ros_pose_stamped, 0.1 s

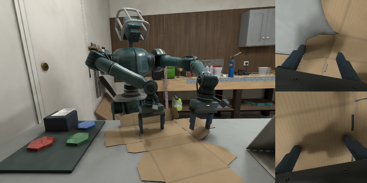R 498 -45 15, 0 0 -100, -1 -100 0, 100. L 614 139 43, -1 -14 -99, -7 -99 14, 72. Base. Camera 1067 -289 331, -93 29 -20, 31 95 -4
right_pose: {position: {x: 0.4983, y: -0.0451, z: 0.0148}, orientation: {x: -1.000, y: 0.007, z: 0.002, w: 0.000}}
right_gripper: {position: 0.1001}
left_pose: {position: {x: 0.6145, y: 0.1386, z: 0.0426}, orientation: {x: 0.997, y: -0.037, z: -0.001, w: 0.068}}
left_gripper: {position: 0.0718}
base: {forward: 0.0000, left: 0.0000, turn_left: 0.000}

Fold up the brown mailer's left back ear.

right_pose: {position: {x: 0.4965, y: -0.0451, z: 0.0018}, orientation: {x: -1.000, y: 0.008, z: 0.008, w: 0.006}}
right_gripper: {position: 0.1000}
left_pose: {position: {x: 0.6140, y: 0.1211, z: 0.0615}, orientation: {x: 0.995, y: -0.037, z: -0.002, w: 0.095}}
left_gripper: {position: 0.0558}
